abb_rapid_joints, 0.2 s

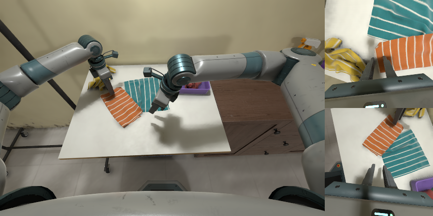R joints 77 25 -89 125 66 -74 31, 476 39 928, 13 35 -93, 94 -35 0, 30. L joints 65 42 -72 90 72 -91 -7, 644 287 850, -1 0 -100, -79 -61 1, 31. Torso joints 733. Base. Head 0 56. Camera 127 1 1446, 56 0 -83, 0 -100 0
T_ROB_R: MoveAbsJ [76.8,24.8,-88.7,125.0,66.1,-74.3,31.4], vmax, fine, tool0;
T_ROB_R: g_MoveTo 29.6;
T_ROB_L: MoveAbsJ [65.1,42.0,-71.6,90.4,71.9,-91.3,-7.4], vmax, fine, tool0;
T_ROB_L: g_MoveTo 31.5;
Set_torso [732.8];
Set_base [0.0,0.0,0.0];
Set_head [0.0,56.0];

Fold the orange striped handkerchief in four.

T_ROB_L: MoveAbsJ [64.9,42.0,-71.6,90.2,71.7,-91.0,-7.5], vmax, fine, tool0;
T_ROB_L: g_MoveTo 27.6;
Set_base [0.0,-0.2,0.0];
Set_head [0.2,55.8];
